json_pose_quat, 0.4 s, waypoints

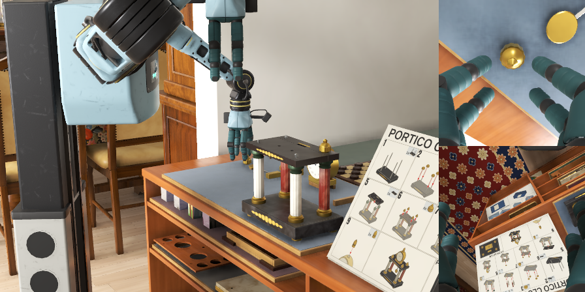R 268 -230 424, 0 0 -100, 0 100 0, 112, tips 19 -66 131, 19 66 131, -19 66 131, -19 -66 131. L 299 625 43, -1 0 -100, -22 -97 1, 37, tips 18 26 131, 19 -27 131, -19 -26 131, -19 27 131. Base. Camera 276 -1463 603, -2 97 -25, 100 1 -2
{"right": {"position": [0.268, -0.230, 0.424], "rotation": [0.001, 0.000, -1.000, 0.001], "gripper": 0.112, "thumb": [0.019, -0.066, 0.131], "index": [0.019, 0.066, 0.131], "middle": [-0.019, 0.066, 0.131], "ring": [-0.019, -0.066, 0.131]}, "left": {"position": [0.299, 0.625, 0.043], "rotation": [0.002, 0.994, -0.112, -0.003], "gripper": 0.037, "thumb": [0.018, 0.026, 0.131], "index": [0.019, -0.027, 0.131], "middle": [-0.019, -0.026, 0.131], "ring": [-0.019, 0.027, 0.131]}, "base": [0.000, 0.000, 0.000]}

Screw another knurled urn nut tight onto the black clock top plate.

{"right": {"rotation": [0.001, 0.000, -1.000, 0.000]}, "left": {"position": [0.299, 0.626, 0.028], "rotation": [0.000, 0.993, -0.119, 0.000], "thumb": [0.018, 0.027, 0.130], "middle": [-0.019, -0.027, 0.131], "ring": [-0.019, 0.026, 0.131]}}
